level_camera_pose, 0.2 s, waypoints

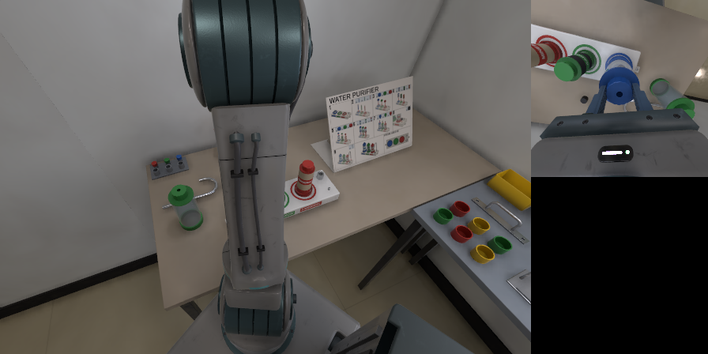R -65 546 478, 0 100 -2, -76 -1 -65, 45. Base. Head -52 49. Camera 1609, 0 75 66, 100 0 0
R484636370500600498424499435045 B500500500 E500500

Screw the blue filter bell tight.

R484636370500600499402500478039
